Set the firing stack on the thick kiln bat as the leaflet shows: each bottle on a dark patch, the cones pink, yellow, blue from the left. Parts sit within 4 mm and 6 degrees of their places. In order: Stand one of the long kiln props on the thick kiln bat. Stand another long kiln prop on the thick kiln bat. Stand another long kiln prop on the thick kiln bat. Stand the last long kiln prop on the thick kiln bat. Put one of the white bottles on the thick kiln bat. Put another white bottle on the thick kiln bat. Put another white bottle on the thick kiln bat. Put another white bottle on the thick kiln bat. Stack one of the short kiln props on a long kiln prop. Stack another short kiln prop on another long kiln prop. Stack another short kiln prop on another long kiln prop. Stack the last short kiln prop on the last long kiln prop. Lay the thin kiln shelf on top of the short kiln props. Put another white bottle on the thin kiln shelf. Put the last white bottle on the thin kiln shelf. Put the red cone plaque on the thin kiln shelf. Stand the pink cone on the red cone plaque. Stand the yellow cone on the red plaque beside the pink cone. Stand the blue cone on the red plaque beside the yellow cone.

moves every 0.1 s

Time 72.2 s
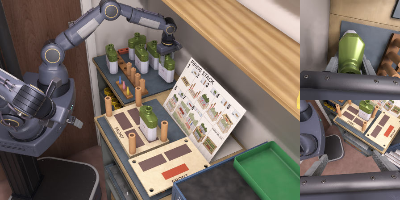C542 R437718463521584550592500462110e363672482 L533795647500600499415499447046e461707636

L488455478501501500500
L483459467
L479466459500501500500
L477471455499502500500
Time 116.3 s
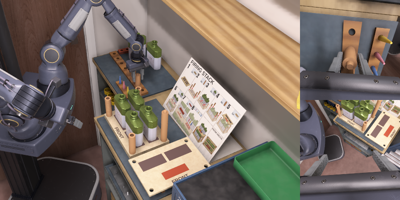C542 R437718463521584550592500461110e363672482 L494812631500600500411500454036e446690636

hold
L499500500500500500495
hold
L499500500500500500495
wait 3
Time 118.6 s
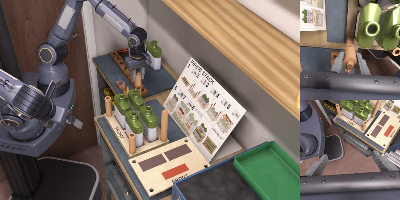C542 R437718463521584550592500461110e363672482 L495775587500600500411500454030e435678621

hold
hold
hold
hold
L500504501500501500500
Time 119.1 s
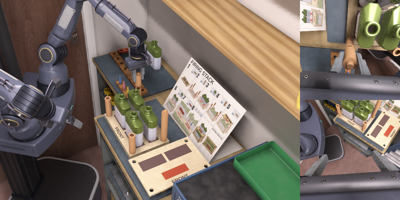C542 R437718463521584550592500461110e363672482 L495776587500600500411500454030e435678621

L500509501
L499510501
L499508501
L499507501
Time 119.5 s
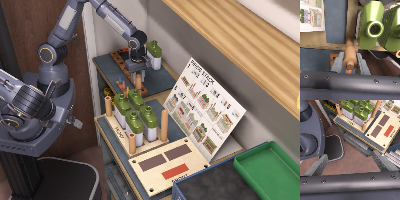C542 R437718463521584550592500461110e363672482 L495780588500600500411500455030e437679621

L499507501
hold
L499501500
hold
hold
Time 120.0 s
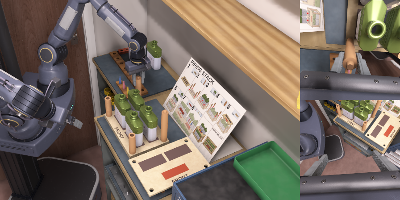C542 R437718463521584550592500461110e363672482 L495782588500600500411500455030e438680621

L499500501499500500511
hold
hold
hold
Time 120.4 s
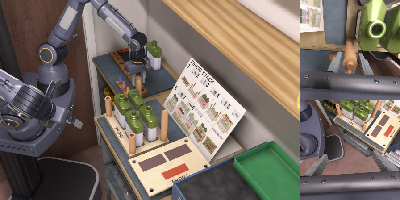C542 R437718463521584550592500461110e363672482 L495782588500600499411500455041e438680621

L499497500
L499484501
L499470502
L498459508
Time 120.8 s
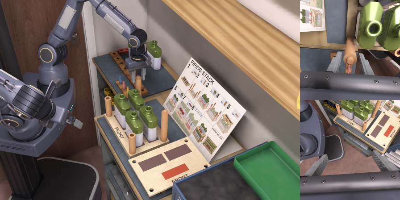C542 R437718463521584550592500462110e363672482 L495775588500600499411500455041e435678622

L497459517
L495478531
L493501544
L492518548501500500500
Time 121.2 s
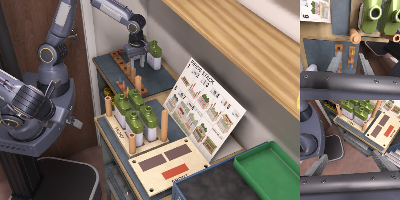C542 R437718463521584550592500462110e363672482 L494765597500600499411500455041e427676628

L493526548
L493529547
L493528546
L493527545
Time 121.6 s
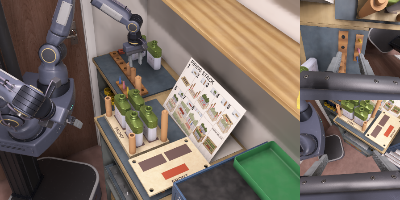C542 R437718463521584550592500461110e363672482 L491778620500600499411500455041e426677633

L493529546
L493529544
L493530542
L495528529
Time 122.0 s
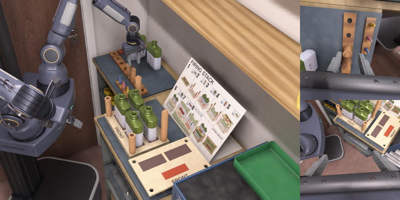C542 R437718463521584550592500461110e363672482 L489789637500600499411500455041e429680638

L497525517
L498514507
hold
hold
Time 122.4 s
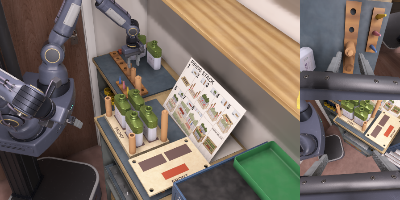C542 R437718463521584550592500461110e363672482 L488798643500600499411500455041e433683639

hold
L499512499500499500500
L499524499501499500500
L499529499e520512497
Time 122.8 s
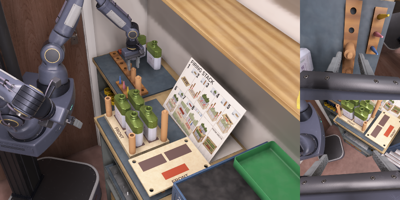C542 R437718463521584550592500461110e363672482 L487803643500600500411500454041e436685639

L500526499
L499519500
L499509501
L498503501
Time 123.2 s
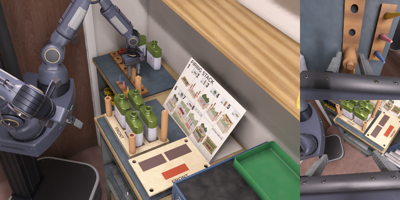C542 R437718463521584550592500461110e363672482 L488811643500600500411500454041e442689639

hold
L499500500
L500500500500500500495
hold
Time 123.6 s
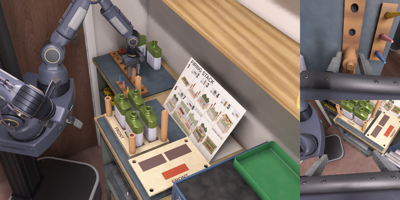C542 R437718463521584550592500461110e363672482 L488812643500600500411500454041e442689639

L499499500
hold
hold
L499499500500500500495
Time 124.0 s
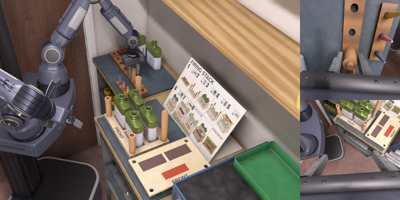C542 R437718463521584550592500461110e363672482 L488812643500600500411500454031e442689639

hold
L499499500500500499495
hold
L499500500500500500495
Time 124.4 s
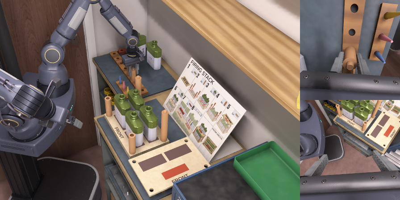C542 R437718463521584550592500461110e363672482 L488811643501600500411501454030e442689639

hold
hold
L499491500
L499482498
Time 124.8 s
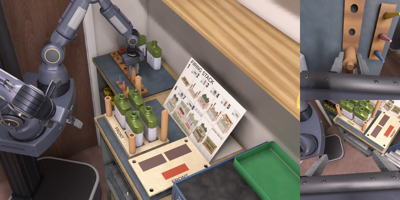C542 R437718463521584550592500461110e363672482 L488810643500600500411500454030e441688639

L496471491
L492465483
L489461474
L487464467
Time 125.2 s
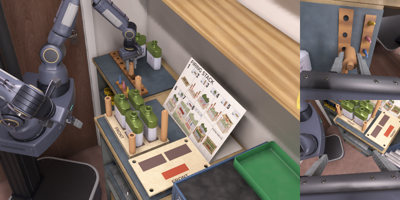C542 R437718463521584550592500462110e363672482 L484794634501600501411501454030e431680636

L486466463
L485469461
L484474458
L482479456499500501500
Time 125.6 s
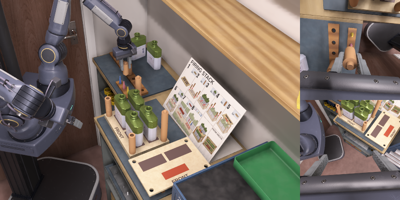C542 R437718463521584550592500462110e363672482 L478782617501600501411501454030e420674633

L482482454
L482482455
L482482454
L482482454
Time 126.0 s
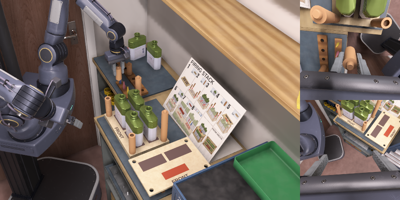C542 R437718463521584550592500462110e363672482 L470775597500600501411500454030e415672631

L482483455
L481484453
L482491454
L483500456
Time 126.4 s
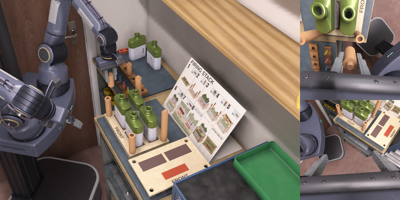C542 R437718463521584550592500461110e363672482 L463770577500600501411500454030e416672627

L487511468
L492518481
L496512493
L498504499
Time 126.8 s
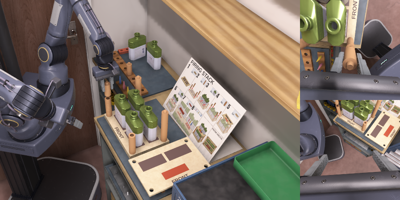C542 R437718463521584550592500461110e363672482 L460775569500600500411500454030e421672621

hold
hold
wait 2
L499500502
hold
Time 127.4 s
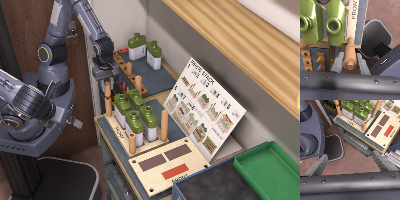C542 R437718463521584550592500461110e363672482 L460775569500600500411500454030e421672621

hold
hold
L499504501
L498509501
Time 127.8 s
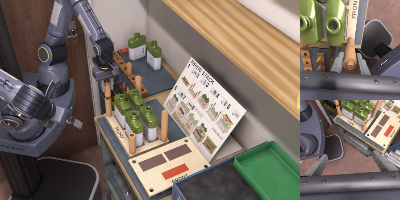C542 R437718463521584550592500461110e363672482 L460776570500600500411500454030e422672621

L498510501
L498509501
L499508501
L499507501
